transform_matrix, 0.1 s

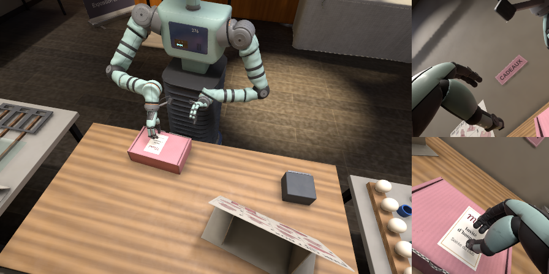R 464 -26 898, 6 21 -98, 100 1 6, 21, tips 12 23 104, 18 56 105, 3 56 105. L 381 123 964, 91 2 -41, -41 0 -91, 70, tips 13 2 104, 17 -81 105, 3 -81 105. Base. Camera 1020 353 1689, -60 -16 -78, -29 96 4
right matrix: -0.023 0.998 0.058 0.464 0.977 0.010 0.211 -0.026 0.210 0.061 -0.976 0.898; gripper: 0.021; thumb: 0.012 0.023 0.104; index: 0.018 0.056 0.105; middle: 0.003 0.056 0.105
left matrix: 0.021 -0.408 0.913 0.381 -1.000 -0.002 0.022 0.123 -0.007 -0.913 -0.408 0.964; gripper: 0.070; thumb: 0.013 0.002 0.104; index: 0.017 -0.081 0.105; middle: 0.003 -0.081 0.105
base: 0.000 0.000 0.000

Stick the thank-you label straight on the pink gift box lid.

right matrix: -0.023 0.998 0.057 0.448 0.978 0.010 0.210 -0.045 0.209 0.060 -0.976 0.919; gripper: 0.032; thumb: 0.012 0.017 0.104; index: 0.018 0.062 0.105; middle: 0.003 0.062 0.105
left matrix: 0.021 -0.408 0.913 0.381 -1.000 -0.001 0.023 0.123 -0.008 -0.913 -0.408 0.964; index: 0.017 -0.080 0.105; middle: 0.003 -0.080 0.105
